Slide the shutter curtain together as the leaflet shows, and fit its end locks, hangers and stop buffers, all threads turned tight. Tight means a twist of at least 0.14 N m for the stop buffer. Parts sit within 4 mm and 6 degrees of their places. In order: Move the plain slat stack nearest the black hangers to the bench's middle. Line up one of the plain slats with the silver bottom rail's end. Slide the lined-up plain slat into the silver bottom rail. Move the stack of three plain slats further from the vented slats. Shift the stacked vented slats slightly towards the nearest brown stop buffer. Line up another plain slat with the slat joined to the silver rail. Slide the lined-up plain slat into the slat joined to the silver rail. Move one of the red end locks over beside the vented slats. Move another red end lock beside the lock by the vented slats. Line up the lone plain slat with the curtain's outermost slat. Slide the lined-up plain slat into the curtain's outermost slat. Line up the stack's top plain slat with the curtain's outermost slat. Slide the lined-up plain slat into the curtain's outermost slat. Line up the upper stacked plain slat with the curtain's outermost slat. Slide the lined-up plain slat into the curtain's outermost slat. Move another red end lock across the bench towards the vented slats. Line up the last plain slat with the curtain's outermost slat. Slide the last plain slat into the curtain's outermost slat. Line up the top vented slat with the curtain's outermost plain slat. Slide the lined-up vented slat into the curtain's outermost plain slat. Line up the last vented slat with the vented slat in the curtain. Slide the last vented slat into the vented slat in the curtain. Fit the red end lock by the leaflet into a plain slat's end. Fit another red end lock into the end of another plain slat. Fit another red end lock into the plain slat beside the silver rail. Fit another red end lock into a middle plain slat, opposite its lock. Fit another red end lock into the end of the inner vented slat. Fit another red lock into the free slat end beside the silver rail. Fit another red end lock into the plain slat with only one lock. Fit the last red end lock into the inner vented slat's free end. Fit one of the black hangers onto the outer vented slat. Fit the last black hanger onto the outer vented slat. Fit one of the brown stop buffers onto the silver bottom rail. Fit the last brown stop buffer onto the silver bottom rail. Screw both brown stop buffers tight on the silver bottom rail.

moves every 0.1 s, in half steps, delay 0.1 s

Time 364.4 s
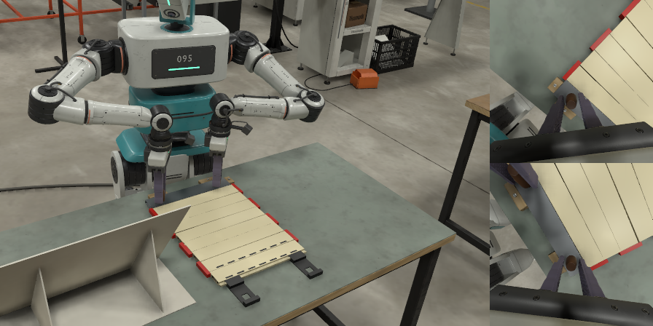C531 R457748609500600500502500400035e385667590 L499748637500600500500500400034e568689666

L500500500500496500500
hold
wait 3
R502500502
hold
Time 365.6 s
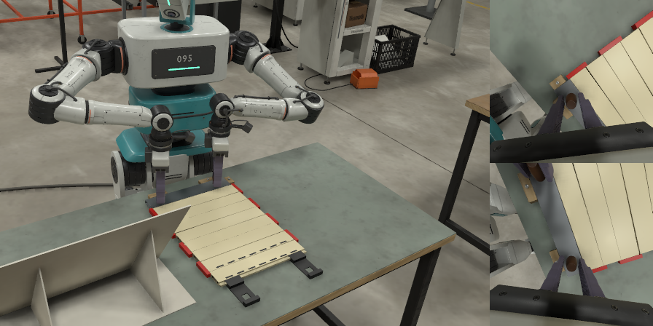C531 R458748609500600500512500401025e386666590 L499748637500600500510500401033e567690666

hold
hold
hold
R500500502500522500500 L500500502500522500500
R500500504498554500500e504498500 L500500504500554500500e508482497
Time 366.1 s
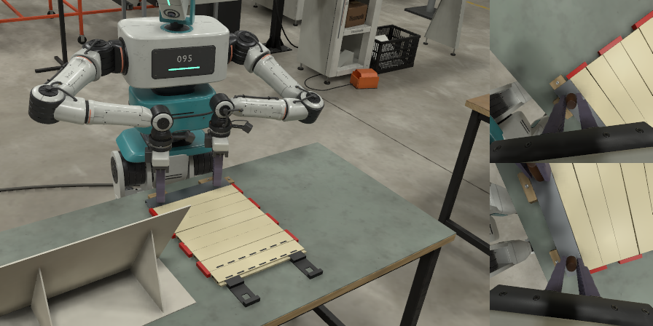C531 R458748609500600500510500400025e386666590 L499748637500600500508500400025e567690666

R500500504498584500500 L500500504500584500500
R500500504500604500500 L500500504500604500500
R500500504500614502500 L500500504500614500500
R500500504502618502500 L500500504500616500500
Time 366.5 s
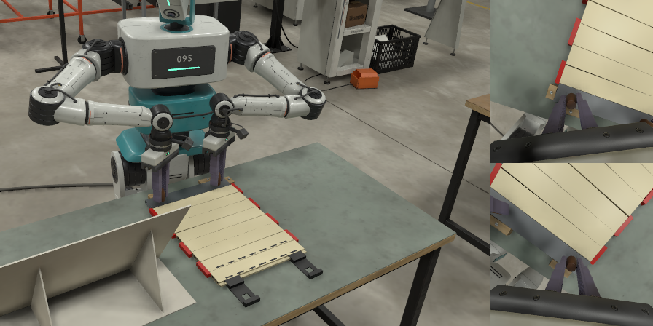C531 R458748609500600499437500422025e386668590 L499748637500600499436500423025e569685665

R500500504500618500500 L500500504500616500500e505472493
R500500504500616500500 L500500504502618500500
R500500504502616500500e500508502 L500500504502618500500
R500500504502618500500 L500500504500616500500
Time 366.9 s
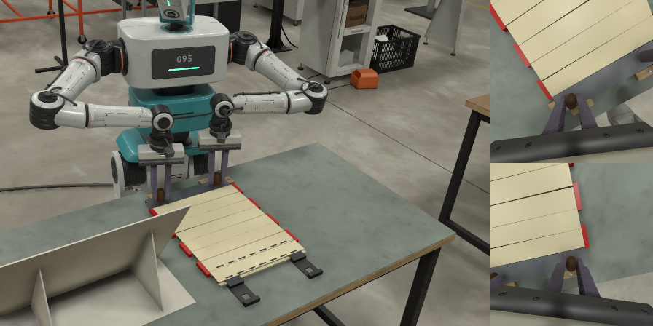C531 R458748609500600500401500488025e386671591 L499748637500600500401500489025e569680663

R500500504500618500500 L502500504500616500500
R500500504500618500500 L502500504500618500500
R500500504500618500500 L502500504502618500500
R500500504500618500500e496510502 L502500504502616500500e499476492
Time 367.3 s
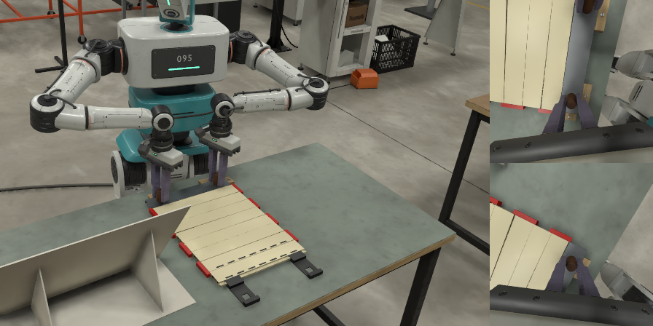C531 R458748609500600500436500577025e385674591 L499748637499600500437500577025e570675663

R500500504500616500500 L502500504500616500500
R500500504500616500500 L502500504500618498500
R500500504500618500500 L502500504500618498500
R500500504500618500500 L502500504500616500500
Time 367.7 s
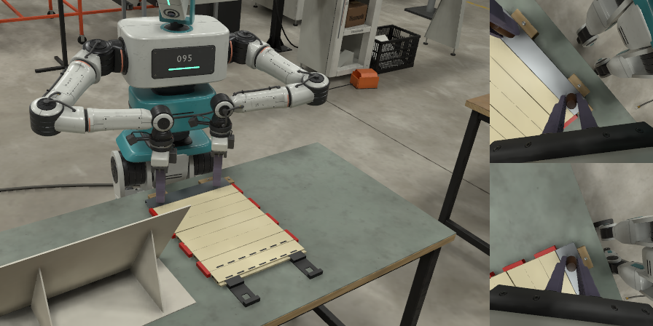C531 R458748609500600500507500600025e385676592 L499748637500600500509500600025e570672661

R500500504500618500500 L502500504500616500500
R500500504500618500500e498512502 L502500504500616500500e497478494
R500500504500618500500 L502500504500618500500
R500500504500616500500 L502500504500618500500
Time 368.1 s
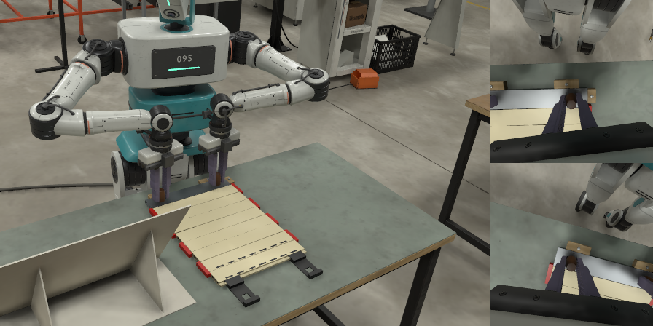C531 R458748609500600500588500548025e384680593 L499748637500600500588500548025e569667660

R500500504500616500500 L502500504500616500500
R500500504500618500500 L502500504500616500500
R500502504500618500500e502512504 L502500504500618500500e498480498
R500502504500616500500 L502500504500616500500
